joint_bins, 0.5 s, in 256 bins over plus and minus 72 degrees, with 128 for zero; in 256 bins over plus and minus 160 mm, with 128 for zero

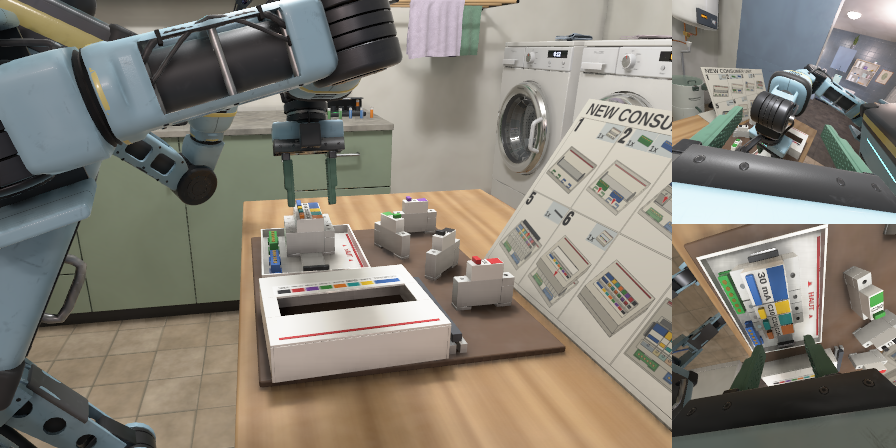R joints 132 5 -101 94 -74 98 8, 427 -17 114, -6 -32 -95, 98 -19 1, 54. L joints 66 26 5 134 -83 78 -1, 402 131 342, 25 -97 -7, -96 -25 7, 110. Torso joints 399. Base. Camera 182 -755 344, 34 88 -33, 93 -36 -1

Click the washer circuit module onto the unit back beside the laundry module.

130 130 130 119 108 127 55 126 129 128 128 128 128 128 128 255 127 128 128 128
